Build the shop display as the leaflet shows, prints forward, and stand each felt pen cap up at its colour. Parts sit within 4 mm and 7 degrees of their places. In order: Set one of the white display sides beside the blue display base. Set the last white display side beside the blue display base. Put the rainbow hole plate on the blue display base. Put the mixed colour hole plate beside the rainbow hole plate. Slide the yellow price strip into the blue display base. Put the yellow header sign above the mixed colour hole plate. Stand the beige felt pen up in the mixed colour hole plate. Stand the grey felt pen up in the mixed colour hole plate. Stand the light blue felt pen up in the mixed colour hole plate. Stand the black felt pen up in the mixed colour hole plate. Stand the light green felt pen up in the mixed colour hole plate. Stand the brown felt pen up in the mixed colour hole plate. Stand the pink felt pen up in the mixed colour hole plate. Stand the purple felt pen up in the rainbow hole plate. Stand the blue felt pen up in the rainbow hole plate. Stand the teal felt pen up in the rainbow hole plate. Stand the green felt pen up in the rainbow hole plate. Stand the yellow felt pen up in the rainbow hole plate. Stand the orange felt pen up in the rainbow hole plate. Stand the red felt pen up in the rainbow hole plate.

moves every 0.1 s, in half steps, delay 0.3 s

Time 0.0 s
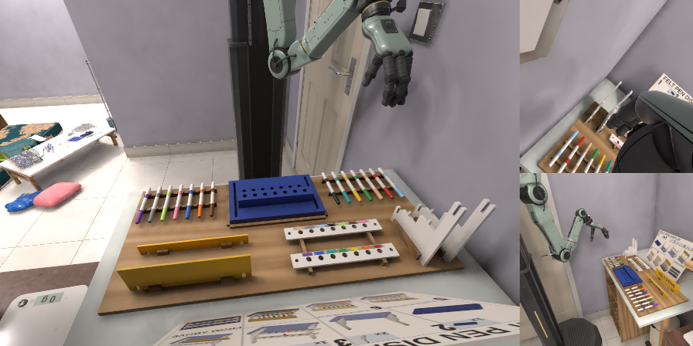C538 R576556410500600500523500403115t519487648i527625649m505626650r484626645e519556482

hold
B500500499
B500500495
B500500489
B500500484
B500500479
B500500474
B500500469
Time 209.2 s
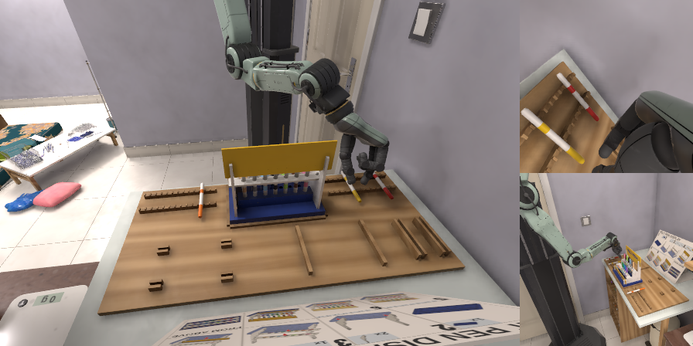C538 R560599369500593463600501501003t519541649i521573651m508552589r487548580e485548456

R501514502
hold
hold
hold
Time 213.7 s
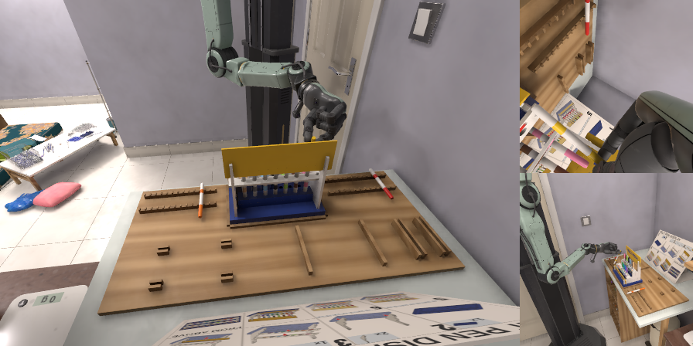C538 R527572378452513413588503452000t519544649i522568651m508554578r486551569e459558496

R456490502468510510500
R462498502469508510500
R475514501477506507500
R485528501487502505500
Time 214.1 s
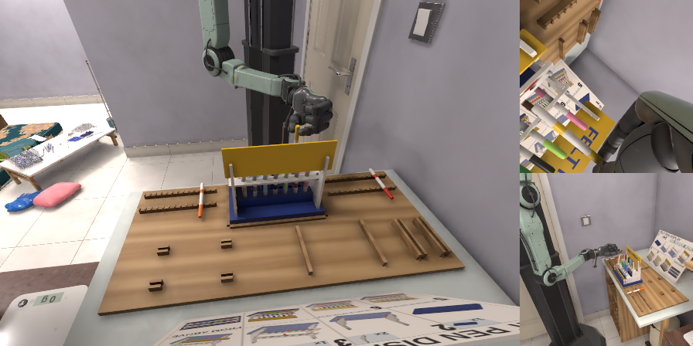C538 R517567379447487416585496447000t519544649i522568651m508554578r486551569e457558498

R494522502
R498508501498502501500
hold
hold
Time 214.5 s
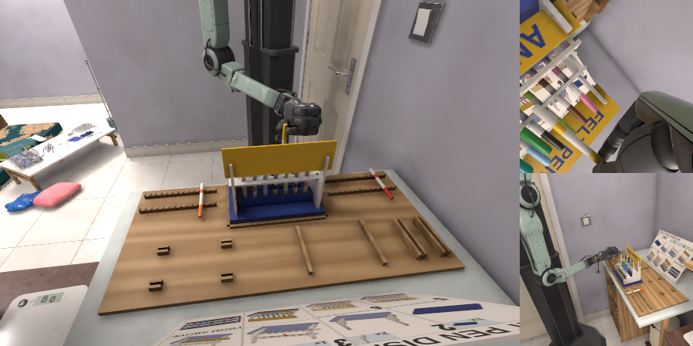C538 R512570379446473420584492446000t519544649i522568651m508554578r486551569e457558498

hold
hold
R500502500499500498500
R501506502
R501508502
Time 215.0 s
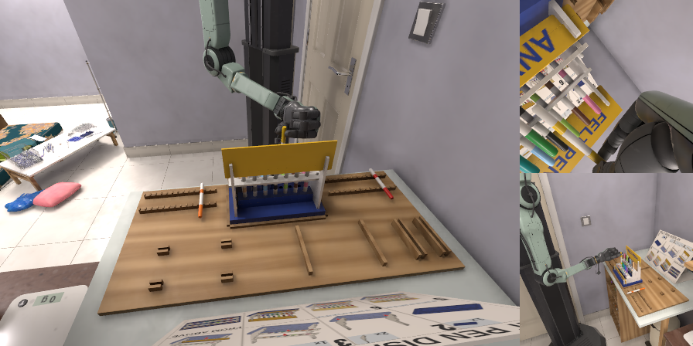C538 R512570379445472421583492445000t519544649i522568651m508554578r486551569e458558497

R502510499
R502510499
R500510500
R500510500
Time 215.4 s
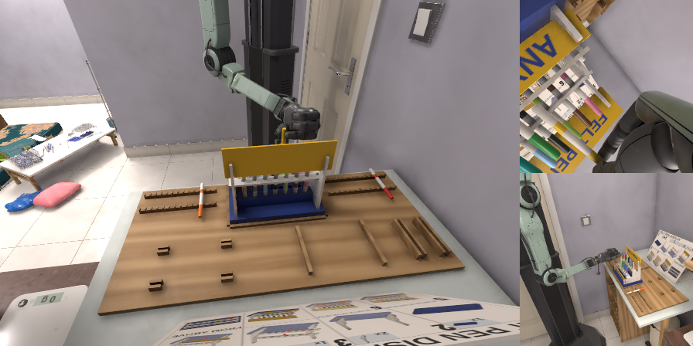C538 R512572379445473421583491445000t519544649i522568651m508554578r486551569e458558497

R500510500
hold
hold
hold
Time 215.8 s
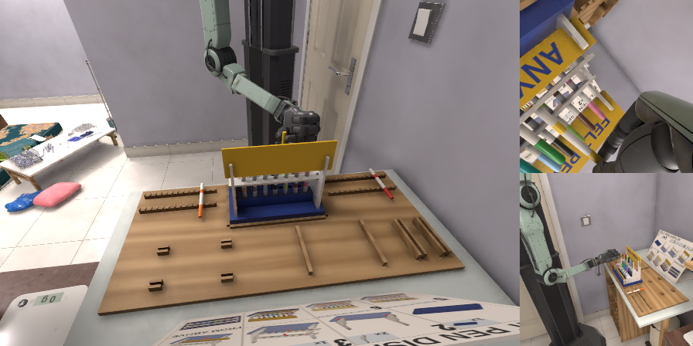C538 R512574379445472421583491445000t519544649i522568651m508554578r486551569e459558496

R498526501501500497500
R498552501
R500556500t503509497i501491497
R500546500t502507498i501494498
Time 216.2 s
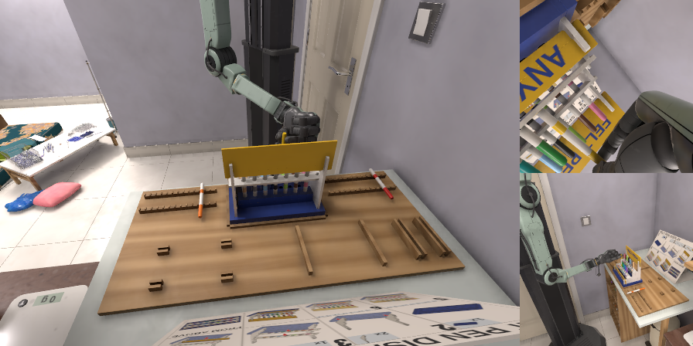C538 R512576379445473421583491445000t519544649i522568651m508554578r486551569e459558496

R500534500t500502499i500498499
R500524500t499500500i500501500
Rt500499500
R500502500500500500500t500499500i500501500
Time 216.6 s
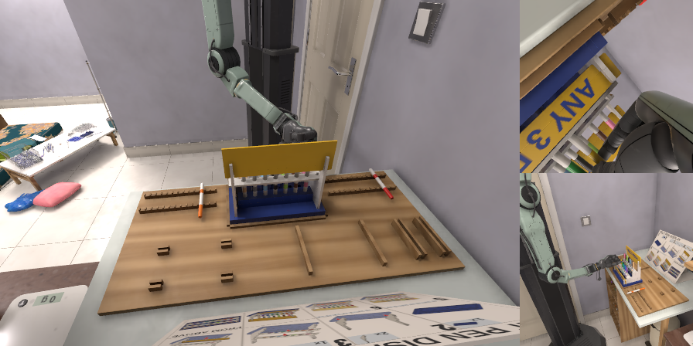C538 R512587379445473421583490445000t519544649i521568651m508554578r486551569e463558493

Rt500499500
Rt500497500i499503500
Rt500496500i499504500m500500502r500499503
Rt501498500i500503500r500499506
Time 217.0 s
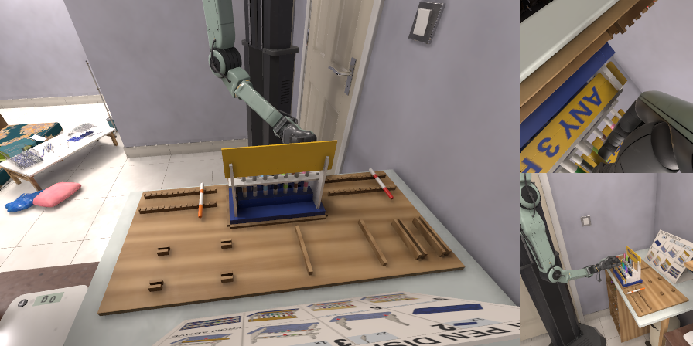C538 R512588379445473421583490445001t519542649i521570651m508554578r486551569e464558492

Ri500501499m500497506r501499507
R506494510502500499500t500501499m500498506r501499506
R516484526504502499500t500501499m500500504r500499505
R516474524512504498500m500500503r500499503
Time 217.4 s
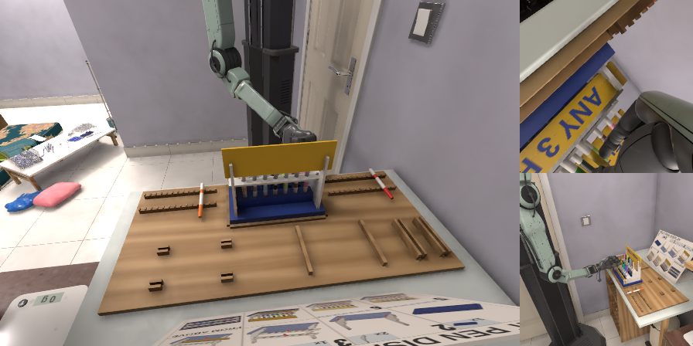C538 R512588379445473421583490445005t519539649i521573651m508553580r486549574e464558492

R505468509520508497500m500500503r500500502
R492466497528508496500m499499504
R486466491534506493500m499500503
R481468490533506492500m500501502
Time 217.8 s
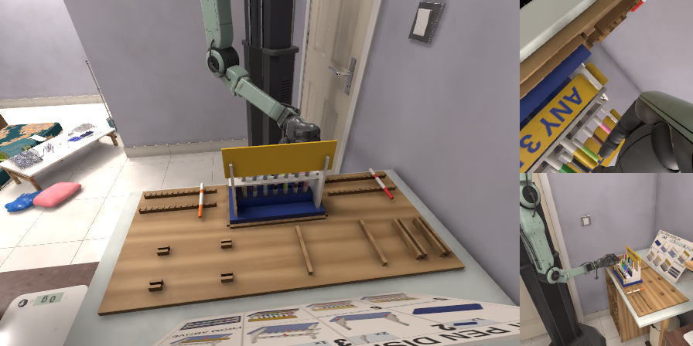C538 R514583383442481421581494442003t519540648i521573650m508552586r487548579e460558495

R479474491533506492500
R477482492534504493500i500499500m500501501
R474486493534504493500
R470490494536504493500
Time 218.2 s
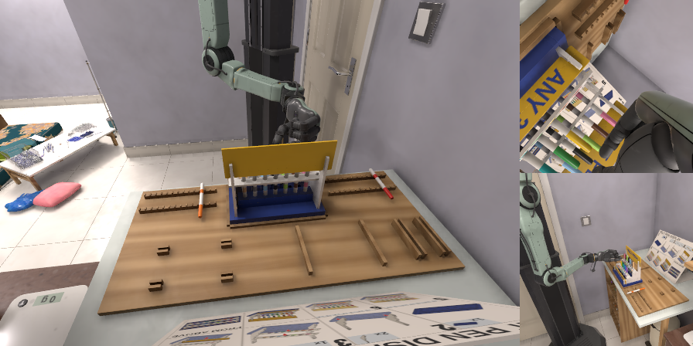C538 R510578381438505422578505438003t519540648i521573650m508552589r487549579e456558498

R467492493536504493500
R467492491536502493500
R464490490538502492500
R460490490537500490500
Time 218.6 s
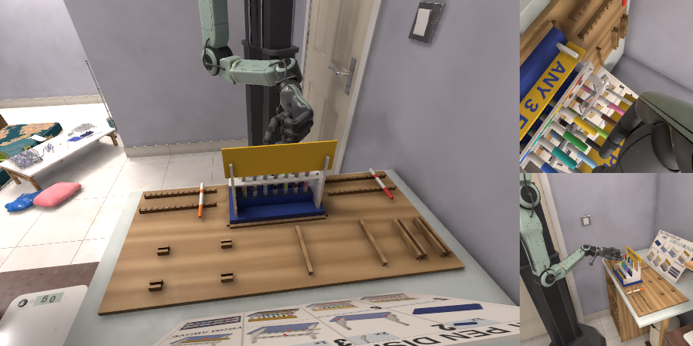C538 R504576380436528428577518439003t519540648i521572650m508553590r487549579e457558499

R459492488537500490500
R458492486537498490500
R458492486536496488500
R458496484535494486500
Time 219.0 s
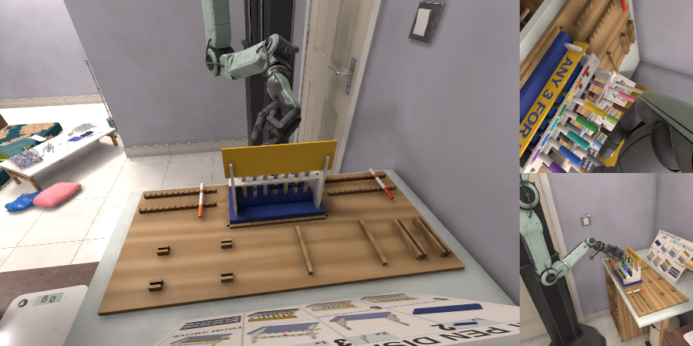C538 R495575378439551439579530446003t519540648i521572650m508553590r487549579e461558495

R455500483535492486500
R450504483535492486500
R448506481535492485500
R445510480532492483500
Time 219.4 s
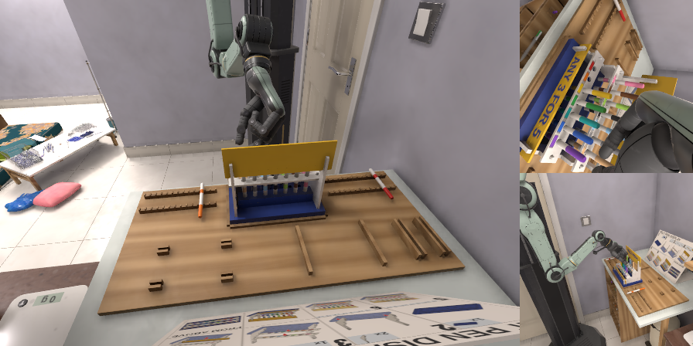C538 R486575375448571452584535459003t519540648i521572650m508553590r487549579e465558485

R442514482532490483500
R440520484531488482500
R442526482529488480500
R445534478526488479500
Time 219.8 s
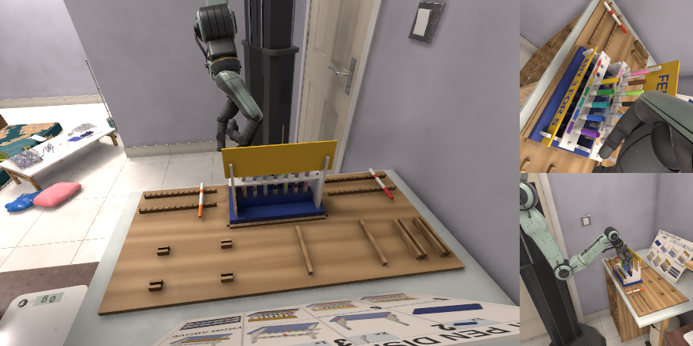C538 R475578372461586468591533475003t519540648i521572650m508553590r487549579e463555470

R448540475526488477500
R457542472524490478500
R468538467518490480500
R476536464517492483500
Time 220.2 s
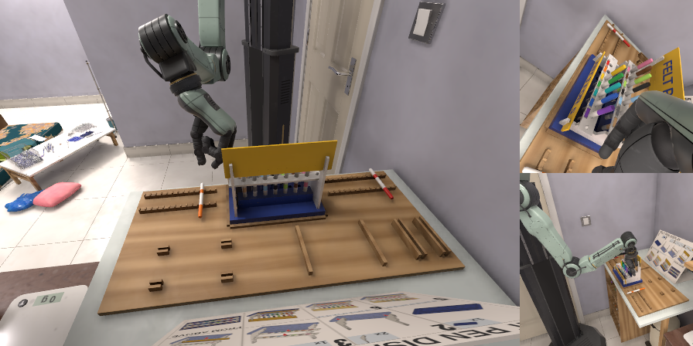C538 R463586368478596484597521490003t519540648i521572650m508553590r487549579e456550456

R483532466515494484500
R490530468512494487500
R493530471510494488500
R497530475511494489500
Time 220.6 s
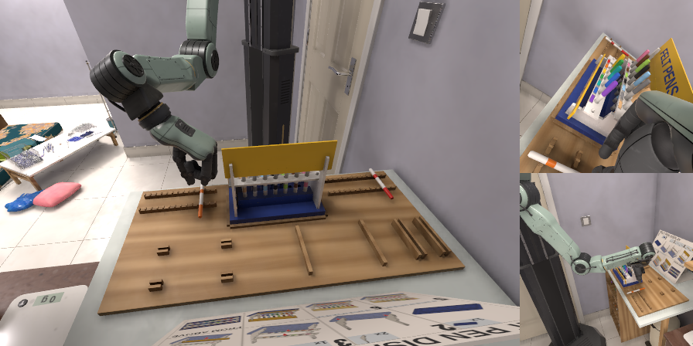C538 R458594361493600498600507499003t519540648i521572650m508553590r487549579e450543441

R498530479510496492500
R501532487506498493500
R502534495
R500522500
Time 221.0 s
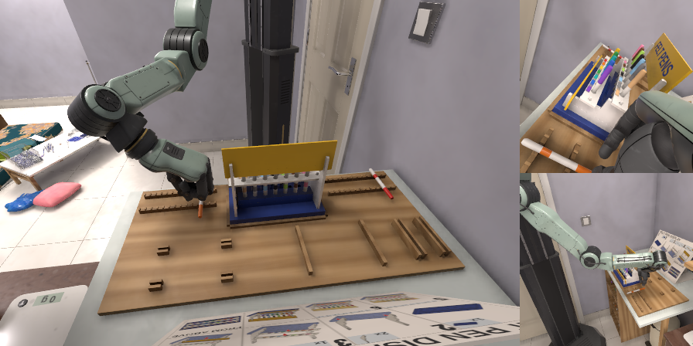C538 R458601356501600506600499503003t519540648i521572650m508553590r487549579e446533429

R500506500500500500500
R500500500
R500500500
hold
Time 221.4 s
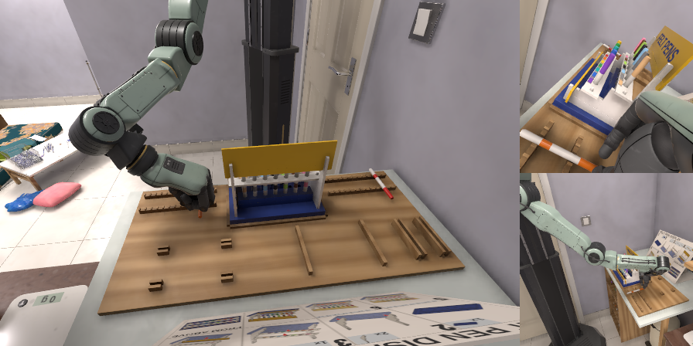C538 R458606355503600508600497504003t519540648i521572650m508553590r487549579e445530425

R500504500498496501500
R501510502498494501500
R503514501500496500500
R502518499
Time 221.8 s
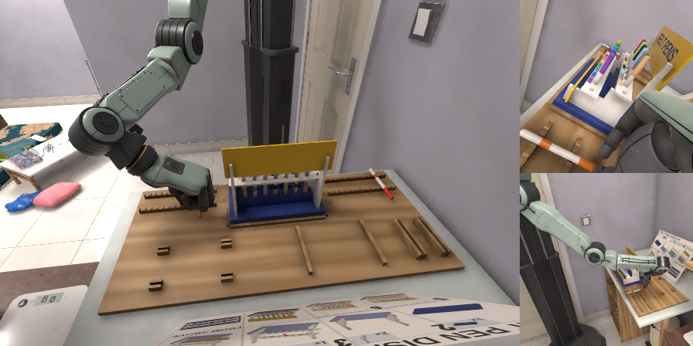C538 R458607355502600507600497506003t519540648i521572650m508553590r487549579e445530425

R500520500
R498520501
R500512500
R500504500
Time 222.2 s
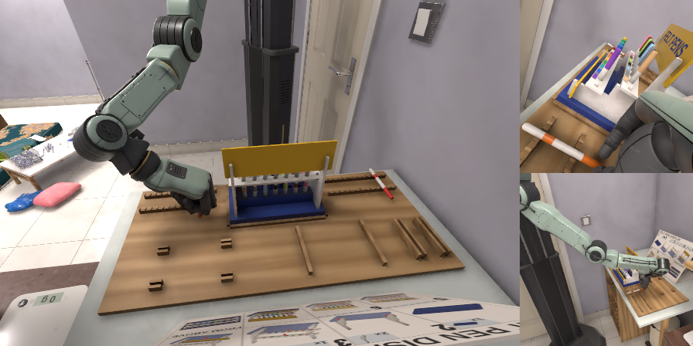C538 R458611355502600508600497507003t519540648i521572650m508553590r487549579e445527423

R500502500
hold
Rt500504500i500496500
hold
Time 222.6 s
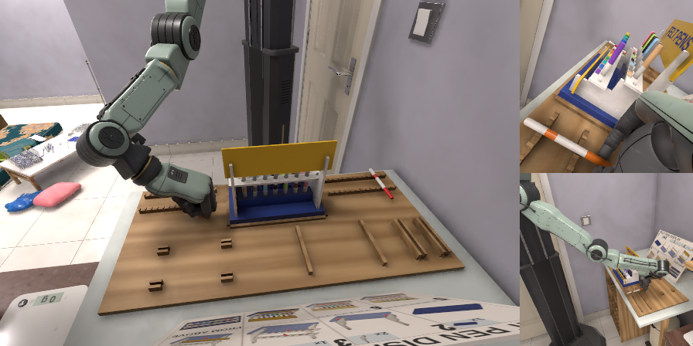C538 R458612355502600507600497507003t519540648i521572650m508553590r487549579e445526422

Rt500504500i501496500
Rt500499500i500499500
Rt501503499i501496499m500500499r500500499
R500498500t501506498i501494498m500500496r500500496
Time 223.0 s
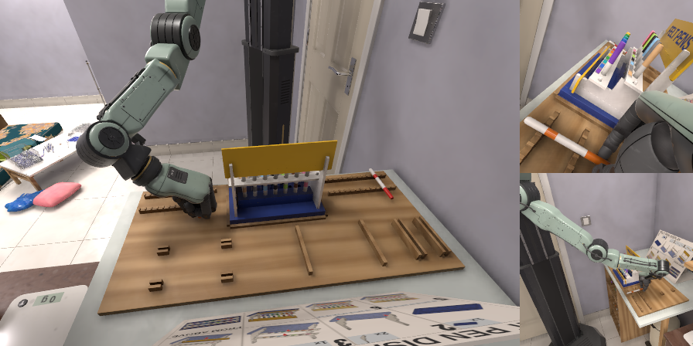C538 R458612355502600507600497507000t519542649i521569650m508553590r487549579e445526422

R499482498
R501460497498500501500i501494498m500500496r500500496
R500440489494504502500m500500496r500500497
R502430482491508504500m500500496r500500497
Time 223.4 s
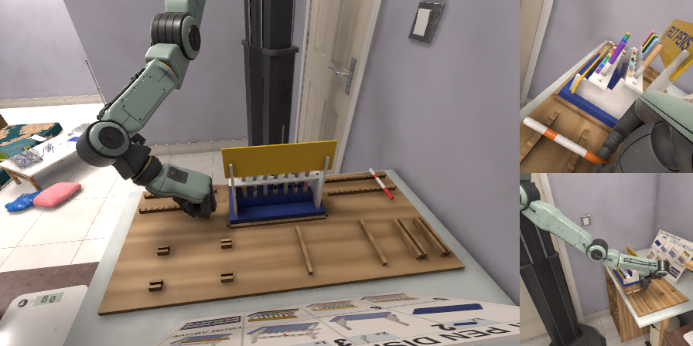C538 R458611355502600507600497507000t520543648i522568650m508553586r487549576e445527422

R504426477489512504500m500500496r500500497
R508424477485514506500m500500496r500501497
R511424479483514506500
R514424482481514507500m500501497r500501498
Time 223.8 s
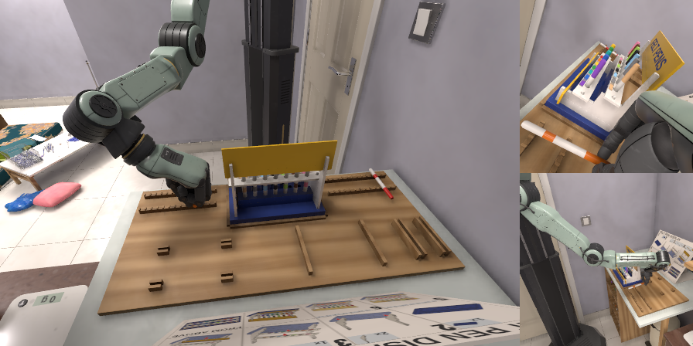C538 R458596351500600500600500501000t520543648i522568650m508553582r487549573e447533429

R518424491480514510500
R523424498478516510500
R529426504476516509500
R536430510474516510500
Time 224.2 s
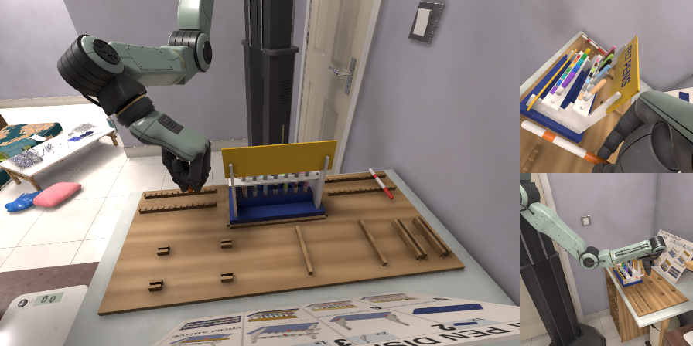C538 R461579347493599486599506490000t520543648i522568650m508554578r487550570e450538435

R544438520473518513500
R554446529471518513500
R563456536469516514500
R570468542469516514500
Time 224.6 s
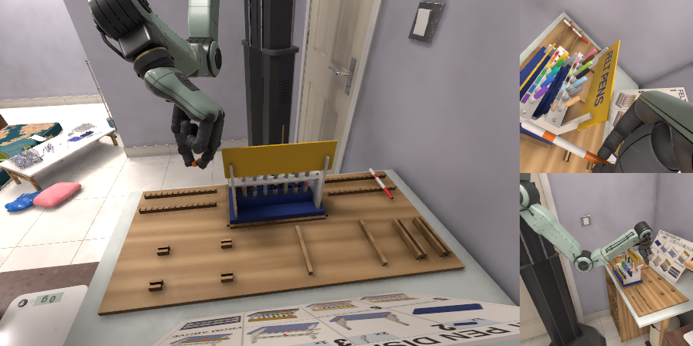C538 R468564348482593469596510476000t520543648i522568650m508554578r487550570e456545444

R572482547469516514500
R572490549468516512500
R572498549468514512500
R569504546468512512500
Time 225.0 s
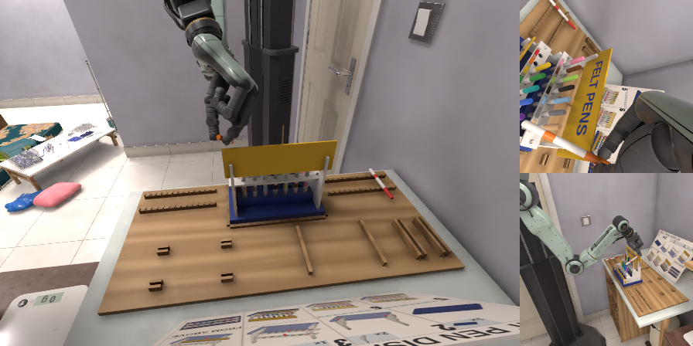C538 R482556356468581451591513461000t520543648i522568650m508554578r487550570e465553461

R565508546468512512500
R562512545468510510500
R560514544468506510500
R554514541468504510500
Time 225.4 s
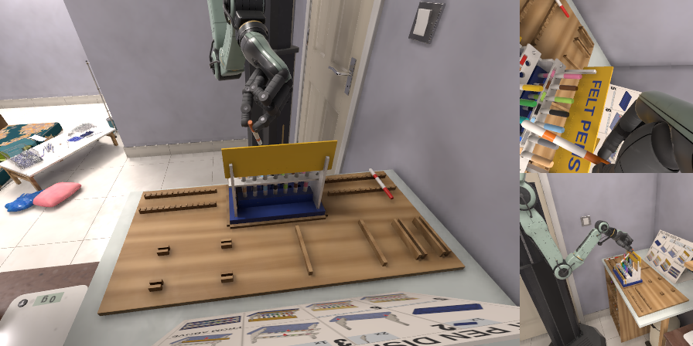C538 R496556366455565438585510448000t520543648i522568650m508554578r487550570e467557481

R548516537468504510500
R544520530468502510500
R540520525468502510500
R532522518469502510500
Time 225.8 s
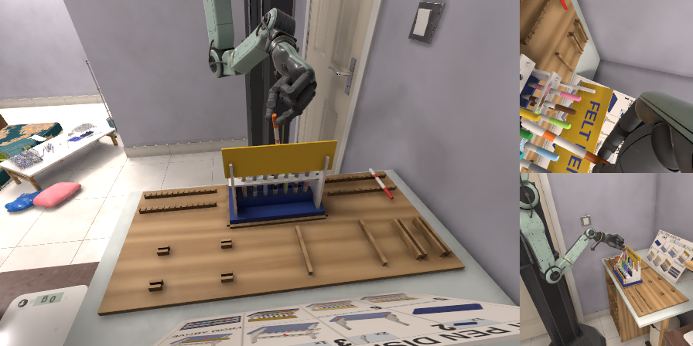C538 R508558375448544427582503443000t520543648i522568650m508554578r487550570e462558494

R524526512470502511500
R521530509470500511500
R517534506474500510500
R512538504483500506500
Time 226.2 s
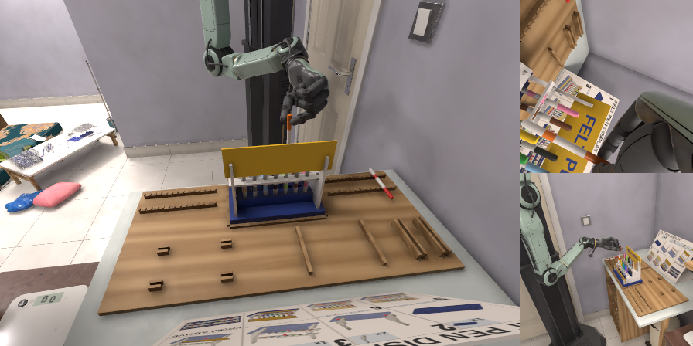C538 R516562379444522420581496441000t520543648i522568650m508554578r487550570e458558497

R507534502491498504500
R502518499
hold
hold
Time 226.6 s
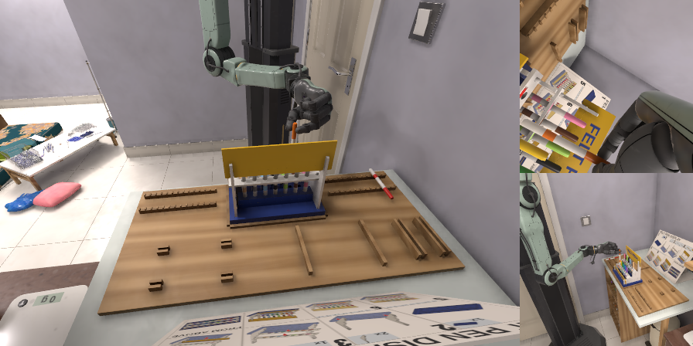C538 R519569380443507418582491443000t520543648i522568650m508554578r487550570e458558497

R500500500
R500502500
R500508500
R500512500499500498500
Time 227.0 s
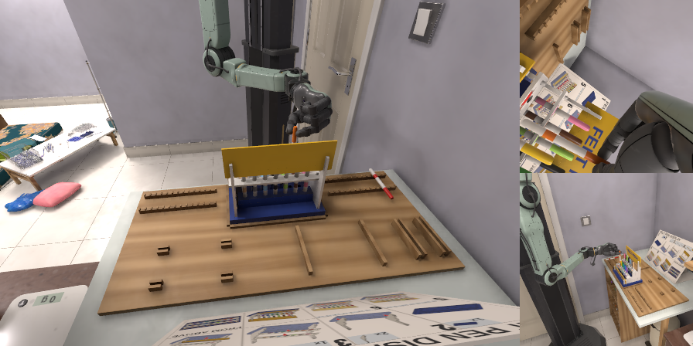C538 R519569380444507418582491443000t520543648i522568650m508554578r487550570e458558497

R500512500
R500510500
R500510500
R500508500
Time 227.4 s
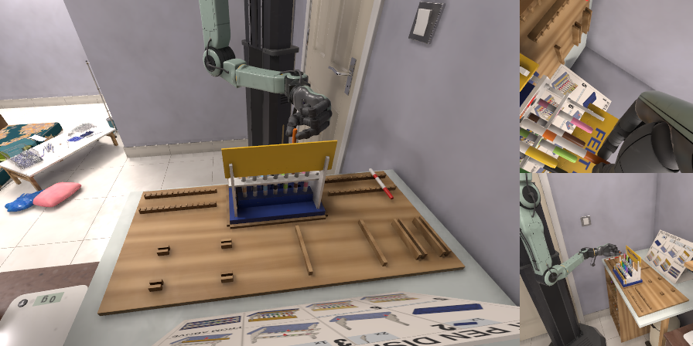C538 R519571380444507418582491443000t520543648i522568650m508554578r487550570e458558497

hold
hold
R500526500
R500552500501502502500
